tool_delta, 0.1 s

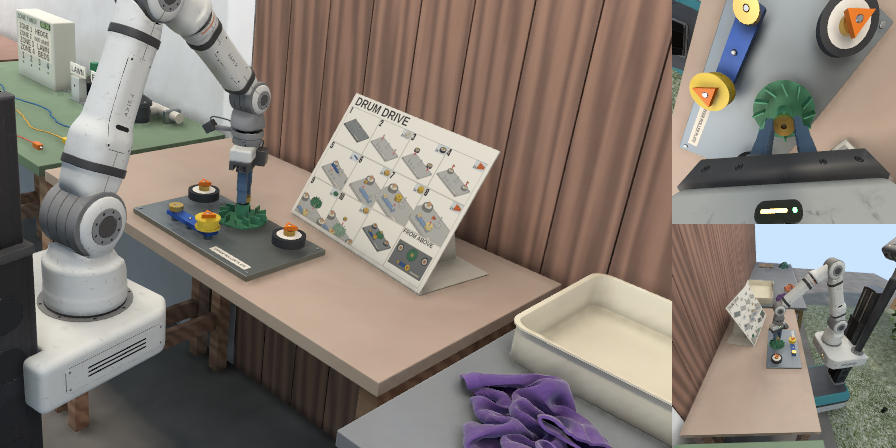R -139 635 1595, 0 100 0, 14 0 99, 27. Camera 706, 4 39 92, 99 -11 0

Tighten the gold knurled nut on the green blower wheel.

R500500500500500560473
